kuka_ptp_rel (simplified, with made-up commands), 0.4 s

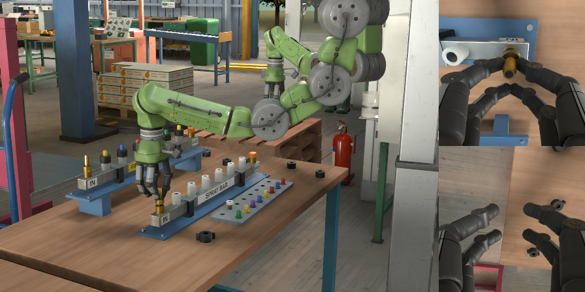R joints 40 -4 75 38 125 141 -5, 433 -495 205, 0 0 -100, 0 100 0, 28, tips 18 -22 147, 18 21 147, -18 21 147, -18 -21 147. L joints 16 9 36 61 131 133 16, 537 325 108, 0 0 -100, 17 99 0, 9, tips 18 10 146, 18 -15 146, -18 -7 146, -18 4 146. Torso joints 790. Base. Camera -148 1669 633, 34 -91 -26, -94 -35 0

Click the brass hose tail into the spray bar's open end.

R: GRIP(27.9)
L: PTP_REL {A1 0.04, A2 0.25, A3 -0.52, A4 -0.10, A5 0.43, A6 -0.64, A7 0.39}
L: GRIP(0.0)
